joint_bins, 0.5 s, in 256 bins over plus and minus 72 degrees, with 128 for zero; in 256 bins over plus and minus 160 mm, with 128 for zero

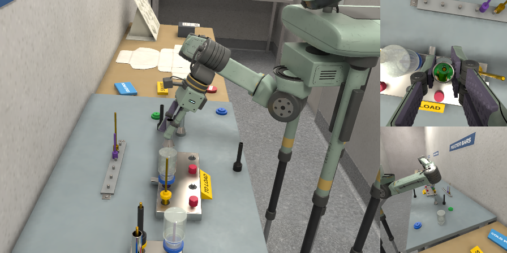R joints 42 106 -63 122 92 -102 -94, 659 129 165, 44 -4 -90, -9 -100 0, 20. Torso joints 606. Base. Camera 883 1099 715, -25 -85 -47, -97 24 7

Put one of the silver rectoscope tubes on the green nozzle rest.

129 123 120 135 120 133 132 34 128 128 128 128
